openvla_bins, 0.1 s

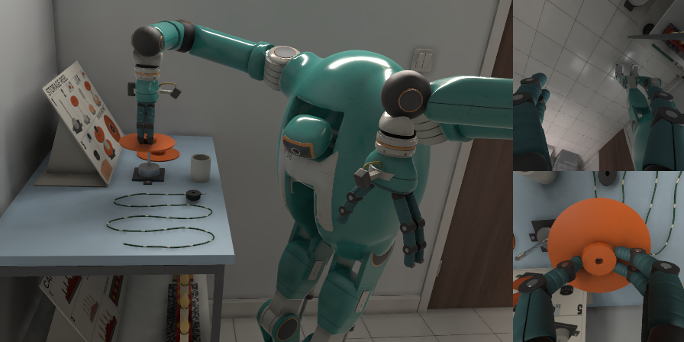R -281 -91 1194, -9 92 38, 13 39 -91, 37, tips 0 -28 145, 12 27 146, -12 26 146. L 199 106 772, -9 92 37, -61 -35 71, 126, tips 0 75 145, 12 -74 147, -12 -74 147. Base. Camera 554, 9 -92 -37

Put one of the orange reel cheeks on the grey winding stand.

127 126 134 128 128 128 46 128 128 128 128 128 128 128 128 128 128 128 128 128 128 128 255 128 128 128 128 128 128 128 128 128 128 128 128
